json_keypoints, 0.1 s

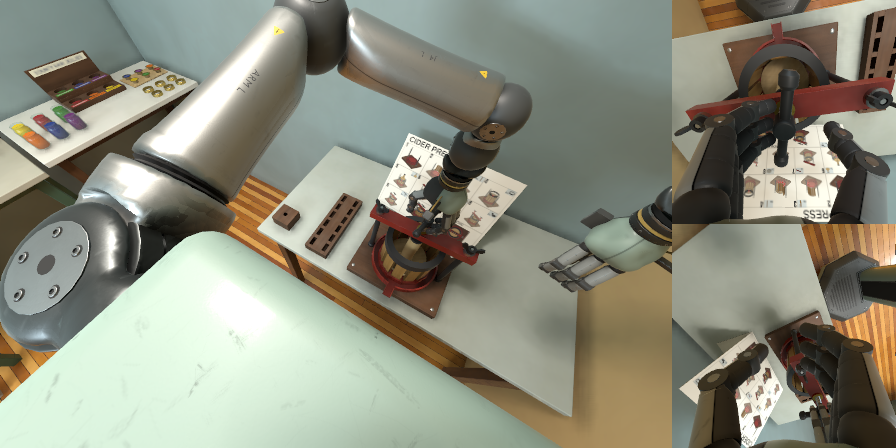R 500 -270 370, -1 1 -100, -93 38 1, 36, tips 0 -27 145, 23 26 147, 0 26 146, -23 26 146. L 519 -4 303, 1 -1 -100, 23 97 -1, 58, tips 0 57 145, 23 -18 147, 0 -19 147, -23 -16 147. Base. Camera 115 34 801, 45 28 -85, 52 -85 0
{"right": {"points": [501.1, -271.2, 490.5, 526.2, -280.9, 370.3, 474.7, -259.9, 370.7], "thumb": [0.0, -27.5, 144.7], "index": [23.0, 26.1, 146.5], "middle": [0.0, 25.8, 146.3], "ring": [-23.0, 26.4, 146.4]}, "left": {"points": [518.1, -2.3, 423.2, 527.9, 34.6, 302.8, 509.7, -41.7, 303.5], "thumb": [0.0, 56.7, 144.6], "index": [23.0, -17.7, 146.6], "middle": [0.0, -19.4, 147.0], "ring": [-23.0, -16.1, 146.9]}, "base": [0.0, 0.0, 0.000]}

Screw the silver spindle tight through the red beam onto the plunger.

{"right": {"points": [501.1, -270.9, 490.5, 526.1, -280.7, 370.3, 474.8, -259.8, 370.7], "thumb": [0.0, -27.8, 144.8], "middle": [0.0, 25.7, 146.3], "ring": [-23.0, 27.0, 146.4]}, "left": {"points": [518.5, -2.0, 423.4, 530.5, 33.7, 303.1, 507.5, -39.8, 303.7], "thumb": [0.0, 56.3, 144.6], "index": [23.0, -12.7, 146.6], "middle": [0.0, -18.7, 146.9], "ring": [-23.0, -10.1, 146.9]}, "base": [-0.2, 0.0, 0.000]}
